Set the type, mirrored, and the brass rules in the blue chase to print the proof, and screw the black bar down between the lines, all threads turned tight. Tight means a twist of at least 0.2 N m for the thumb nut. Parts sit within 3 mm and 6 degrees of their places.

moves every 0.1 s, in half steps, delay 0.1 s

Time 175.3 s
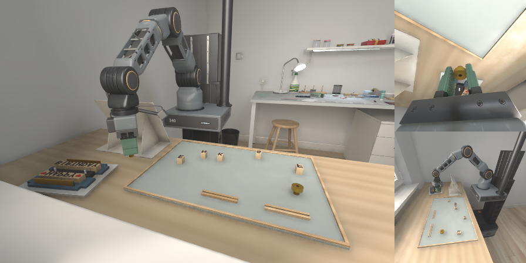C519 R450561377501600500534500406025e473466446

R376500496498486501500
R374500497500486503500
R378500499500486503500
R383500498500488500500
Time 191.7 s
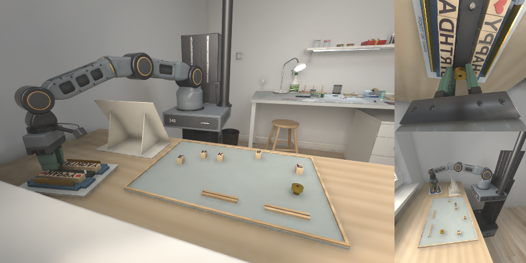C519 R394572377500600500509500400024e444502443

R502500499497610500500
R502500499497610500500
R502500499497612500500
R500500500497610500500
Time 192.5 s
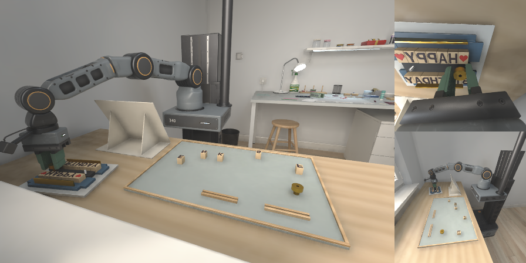C519 R394572377500600500401500514024e444502443

R502500499497612500500
R502500499499612498500
R502500499499610498500
R500498500496608498500
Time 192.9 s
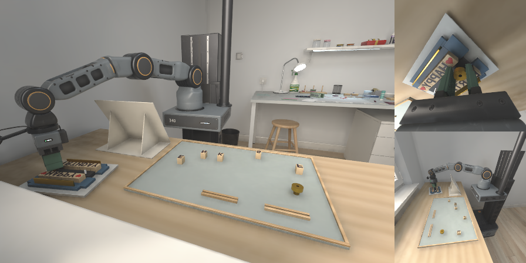C519 R394572377499600500445499584024e444502442

R500500500496610498500
R500500500497612500500
R500500500497612500500
R500500500497610500500
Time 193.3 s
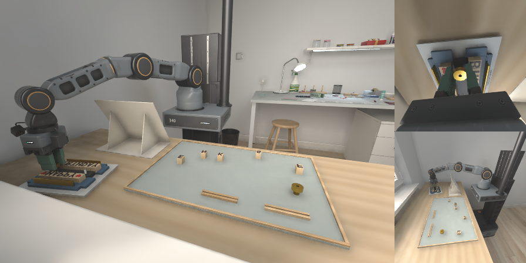C519 R394572377500600500526500597024e444502442

R500500500497610500500
R500500500497612500500
R500500500497610500500
R500500500497610500500
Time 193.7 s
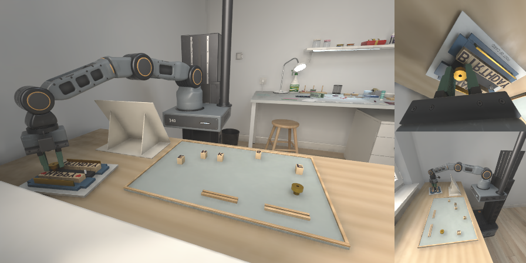C519 R394572377500600500589500545024e444502442

R500500500497610500500
R500500500497586500500
R500500500499542498500
hold
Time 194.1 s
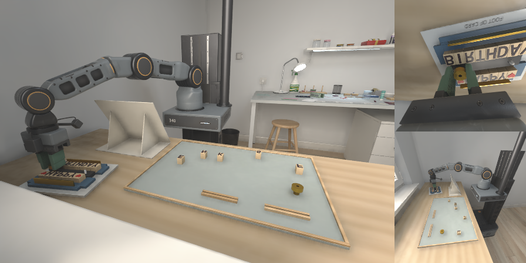C519 R394572377500600500597500477024e444502443

hold
R502500499500500500510
R502500499500500500508
hold
hold
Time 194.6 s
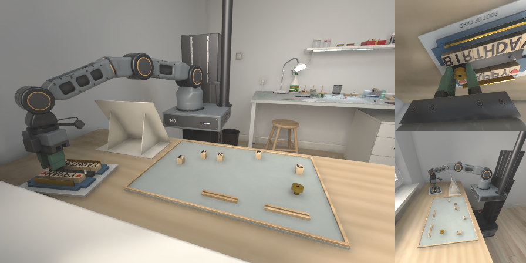C519 R394572377500600500597500475026e444502443

hold
hold
R498498501500492500500
R498498501500452500500
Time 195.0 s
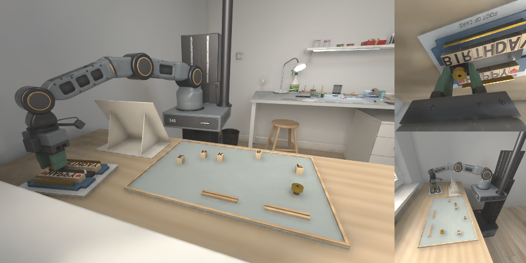C519 R394572377500600500598500478032e444502443

R500500500500412500500
R500500500500394500500
R500500500501390502500
R500500500501388502500
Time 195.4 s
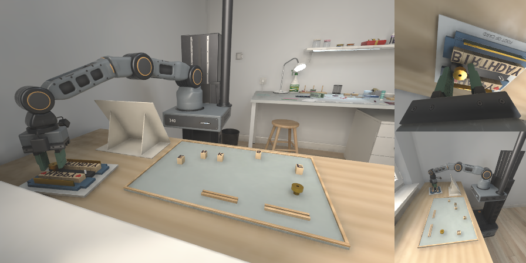C519 R394572377500600500587500550032e444502443

R500500500500388500500
R500500500500390500500
R500500500501392502500
R500500500501392502500
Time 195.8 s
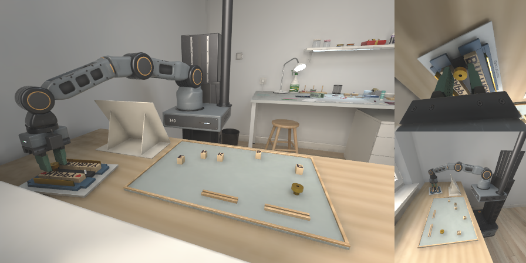C519 R394572377500600499529501596032e444502443

R500500500501390502500
R500500500501390502500
R500500500501388502500
R500500500502390499500
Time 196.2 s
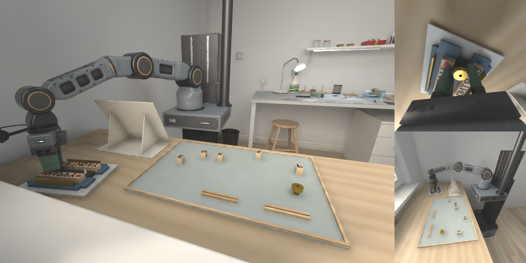C519 R394572377499600499439500579032e444501443

R500500500502390499500
R501500502501390502500
R501500502501392502500
R500498500501388502500
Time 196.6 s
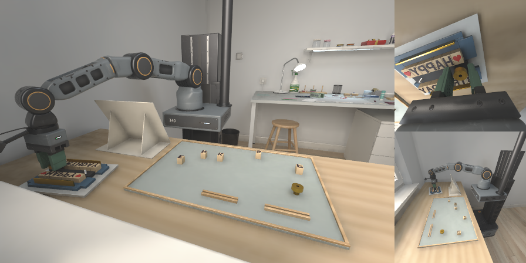C519 R394572377500600500400500508032e444502443

R500500500500388500500
R500500500500390500500
R500500500501390502500
R500500500501390502500
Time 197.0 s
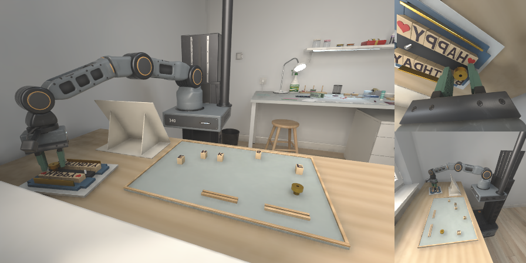C519 R394572377500600500428500430032e444502443

R500500500501390502500
R500500500501388502500
R500500500500390500500
R500498500500390500500
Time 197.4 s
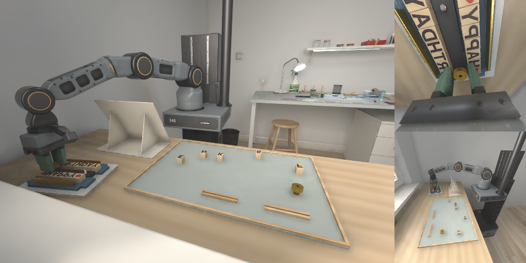C519 R394572377500600500505500400032e444502443

R500500500501398502468
R500500500501438502500
R500500500500478500500
hold
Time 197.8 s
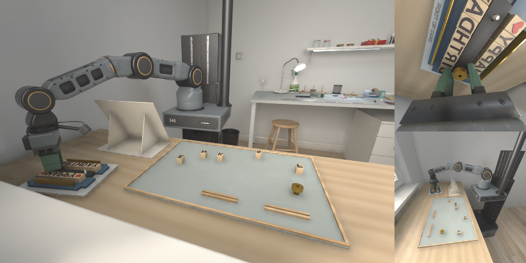C519 R394572377500600500552500414032e444501443

hold
hold
R500500500500508500500
R500500500500546500500
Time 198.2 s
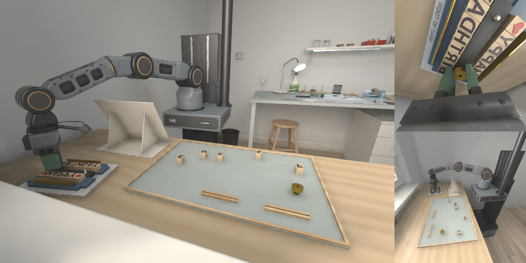C519 R394572377500600500550500413024e444501443

R500500500499588498500
R500500500499608498500
R500500500499610498500
R500500500499610498500
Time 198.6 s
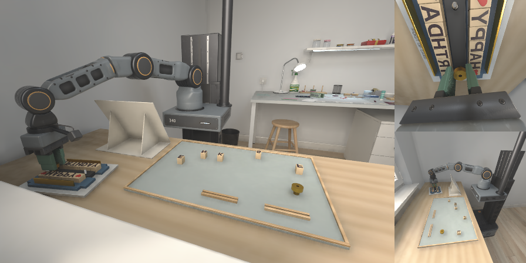C519 R394572377500600500487500401024e444502443

R500500500497610500500
R500500500497610500500
R500500500497612500500
R500500500497610500500
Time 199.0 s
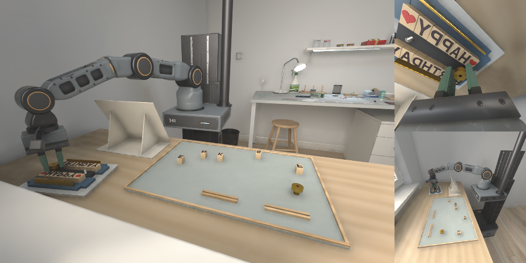C519 R394572377500600500412500453024e444502443

R500500500499610498500
R500500500499612498500
R500500500499610498500
R501500502497610500500
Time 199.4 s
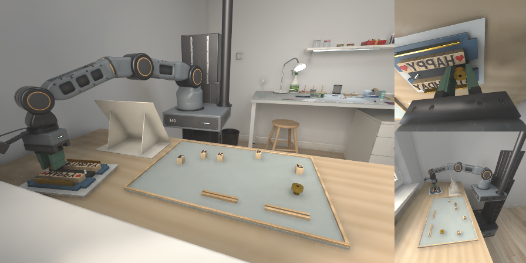C519 R394572377500600500403500525024e444502442

R501500502497610500500
R501500502499610498500
R501500502498610497500
R503500500498610497500
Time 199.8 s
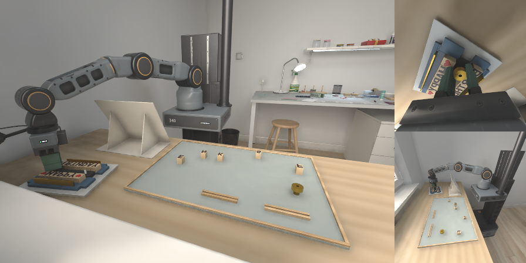C519 R394572377499600500464500593024e444502443

R502500499498610497500
R502500499499610498500
R502500499497610500500
R502500499497610500500
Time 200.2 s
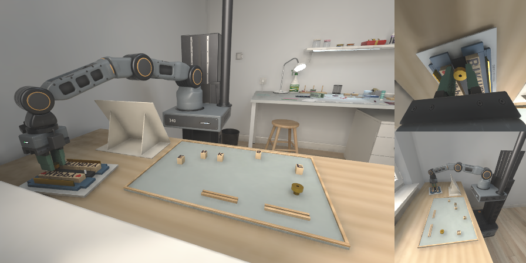C519 R394572377500600500546500589024e444502442

R502500499497610500500
R502500499497612500500
R502500499497610500500
R502500499497610500500
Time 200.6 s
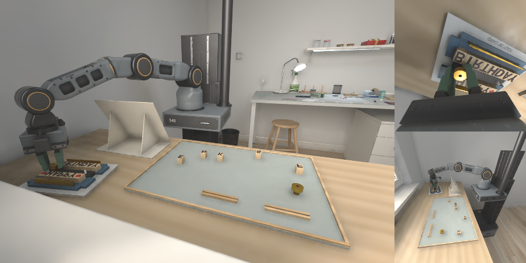C519 R394572377500600500597500525024e444502443

R502500499497602500500
R502500499497564500500
hold
R500500500500504500500
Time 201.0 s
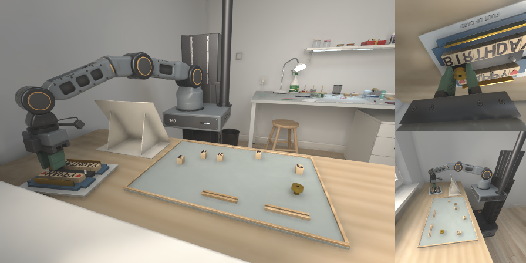C519 R394572377500600500597500476024e444501443

hold
hold
R502500499500498500510
R502500499500498500508
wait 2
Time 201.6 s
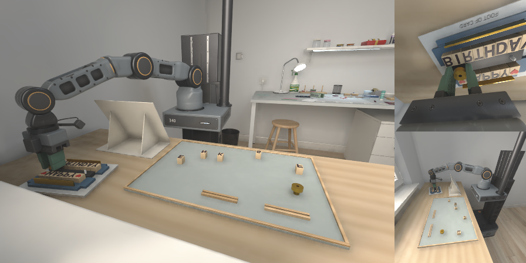C519 R394572377500600500597500476028e444502443

R500500500500492500500
R498500501500452500500
R500500500500410500500
R500500500500392500500
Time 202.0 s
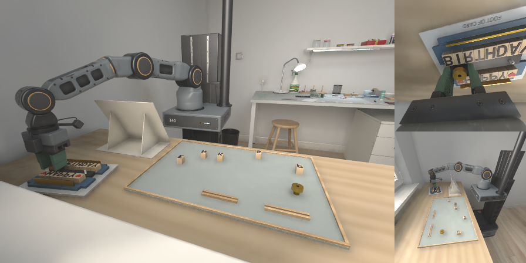C519 R394572377500600500600500492032e444502443

R500500500501390502500
R500500500501388502500
R500498500501388502500
R500500500500388500500
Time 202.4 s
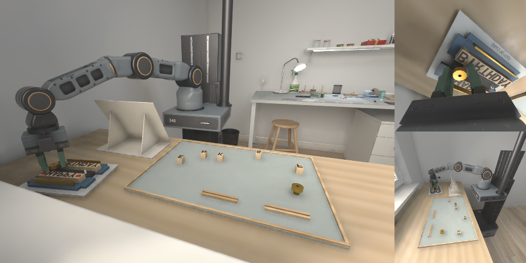C519 R394572377500600500566501575032e444501443

R500500500500386500500
R500500500501386502500
R500498500501388502500
R500500500501388502500
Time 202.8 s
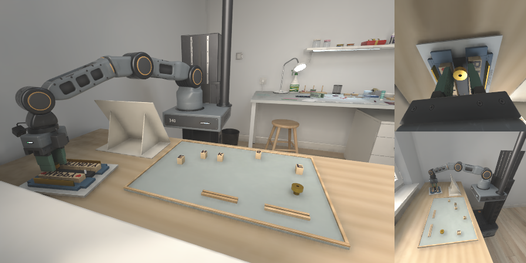C519 R394572377500600499485501599032e444501443

R500500500501390502500
R500500500501390502500
R500500500501388502500
R500500500503388500500
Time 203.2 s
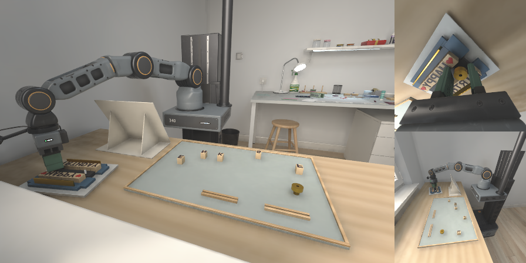C519 R394572377500600499416500554032e444501443

R500500500503388500500
R500500500500388500500
R500500500500388500500
R500500500501388502500
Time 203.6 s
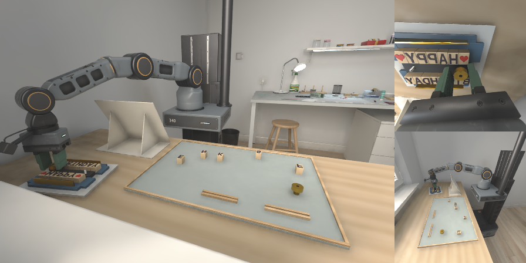C519 R394572377500600499402500482032e444502443

R500500500501388502500
R500498500501388502500
R500500500501396502468
R500500500500436500500
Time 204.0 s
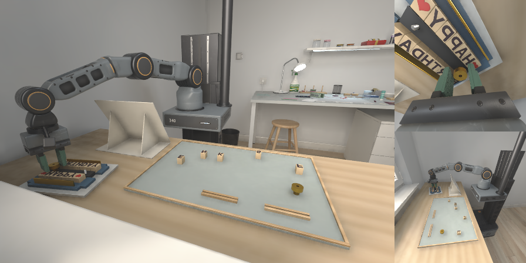C519 R394572377500600500458500409032e444502443

hold
hold
hold
hold
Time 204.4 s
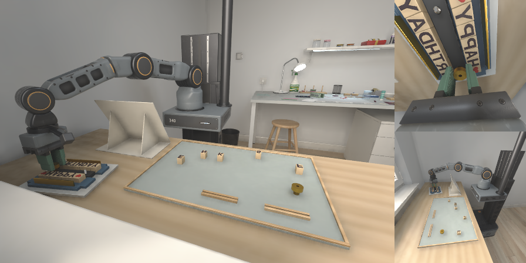C519 R394572377500600499476499403025e444502443

R500500500500508500500
R500500500500544500500
R500500500500582500500
R500500500499600498500
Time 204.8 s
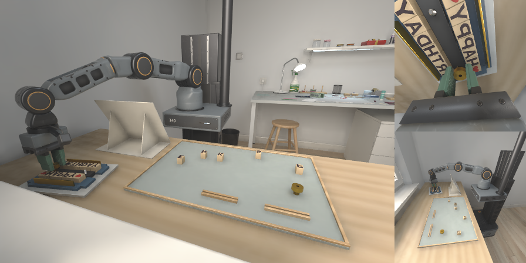C519 R394572377500600500462500407024e444502443

R500500500499604498500
R500500500499602498500
R500500500499602498500
R500500500499602498500
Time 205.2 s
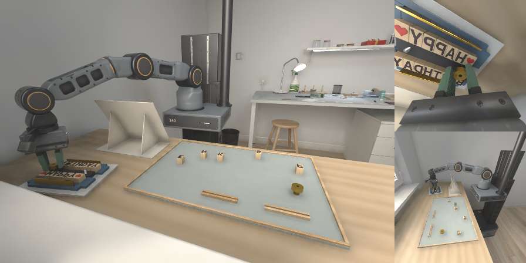C519 R394572377500600500405500469024e444502442

R500500500499602498500
R500500500497602500500
R500500500497604500500
R500500500499604498500
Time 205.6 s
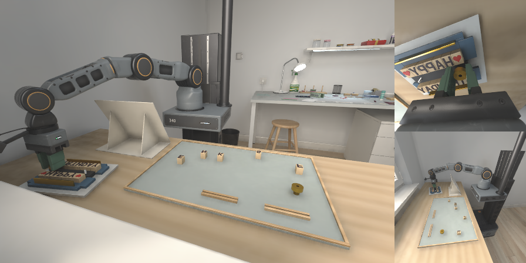C519 R394572377500600500411500545024e444502443

R500500500499604498500
R502500499499604498500
R502500499497602500500
R502500499496604498500
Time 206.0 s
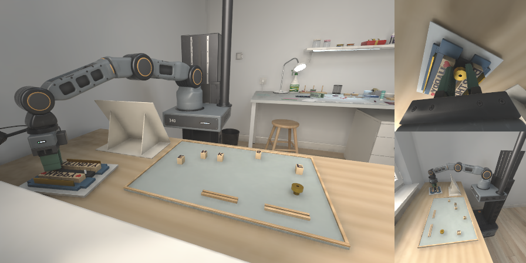C519 R394572377499600501470499595024e444502442

R502500499496602498500
R502500499497602500500
R502500499497600500500
R502500499497584500500
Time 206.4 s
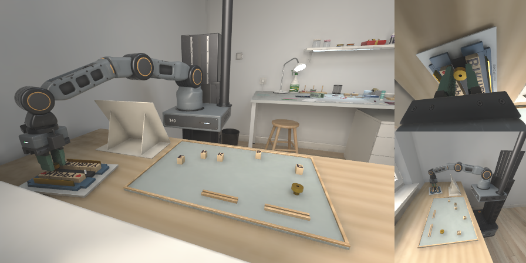C519 R394572377500600500545500589024e444502443

R500500500499562498500
R500500500499536498500
hold
hold
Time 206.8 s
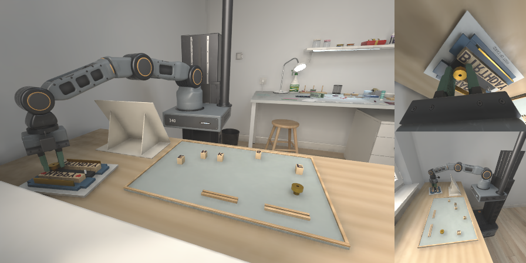C519 R394572377500600500574500567025e444502443

R500500500500502500510
R500500500500502500509
hold
hold
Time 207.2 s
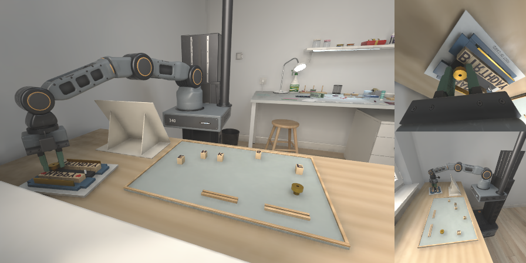C519 R394572377500600500575500566035e444502443

R500496500
R503478500
R512462499500496500507
R543460494501484502500
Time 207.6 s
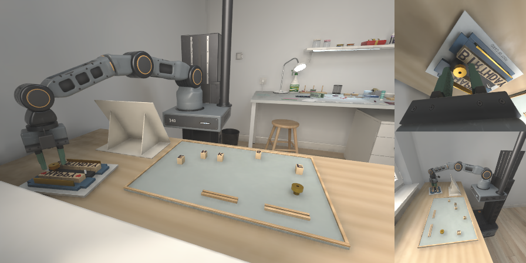C519 R395568377500600499574500567034e445498443

R575468488501474502500
R598482486501466502500
R613494485502458503500
R617498485502452503500
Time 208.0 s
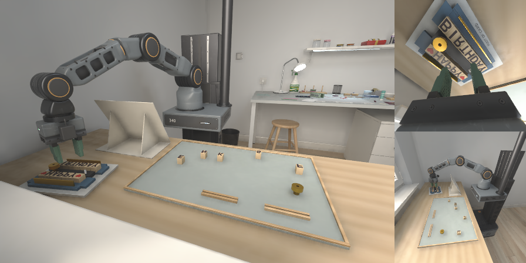C519 R416564374498600500555501584041e455482442

R617498485502448503500
R616500483502444503500
R618500482502440503500
R618500482502438503500
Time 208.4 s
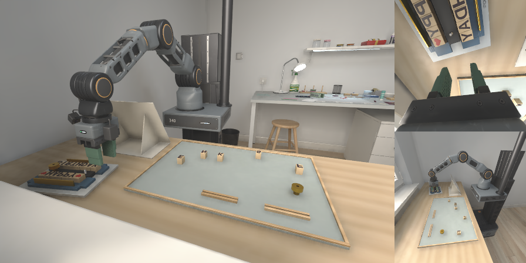C519 R442564370495600500515501599041e469474441

R619500484501436504500
R616500483498434504500
R616500483500434503500
R618500482500434503500
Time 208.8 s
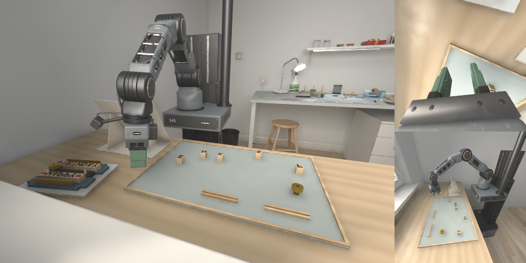C519 R468564366492600497465500594041e482471440

R619500481498430504500
R618498482496430505500
R618500482495432504500
R620500482497434502500
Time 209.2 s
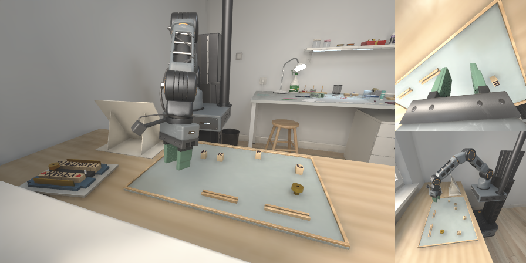C519 R494564362492599490422500563041e494471440

R618500482497434502500
R618500482496436501500
R618500482496440501500
R620500482496442501500
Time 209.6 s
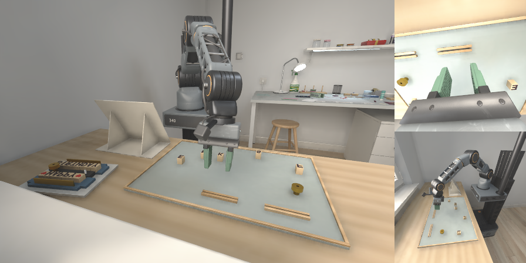C519 R517564358496599485403500523041e503474439

R619500484494446499500
R614500484496450498500
R612500484497454500500
R600502485497462500500
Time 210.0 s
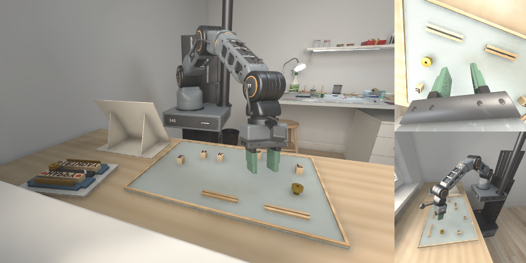C519 R546564354504598482402500479041e516485437

R587504487498470497500
R569514490498478497500
R551524493497484500500
R529528496500490500500
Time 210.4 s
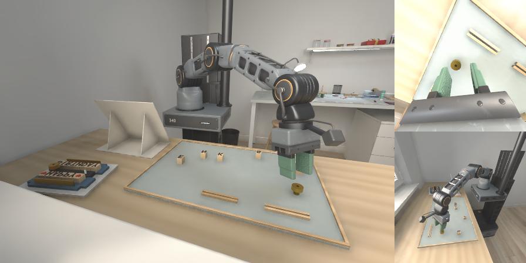C519 R561566351508598482407500462041e522495436

R510524497500496500500
R500514497
R500504500499500498500
hold
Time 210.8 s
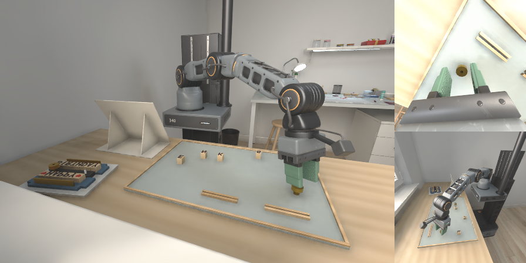C519 R564570351508598482409500459041e524502435

hold
R499508498
R499514498
R497518500
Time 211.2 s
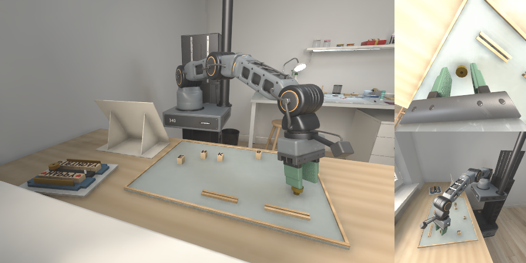C519 R564571351509598482409500459041e524503435

R497516500
R500516500
R502512499
R500506500
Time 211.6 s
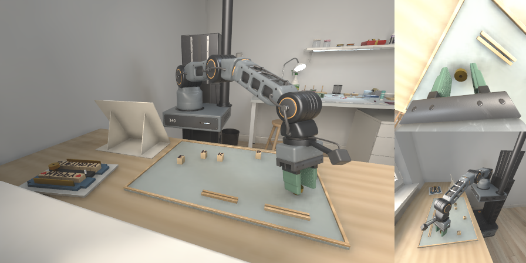C519 R563575351509598482409500459041e524505434

R500502500500500500460
R500500500
hold
hold
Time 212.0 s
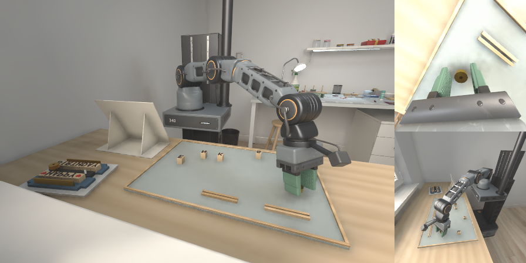C519 R564576351509598482409500459037e524506434

hold
hold
hold
hold
R500496500
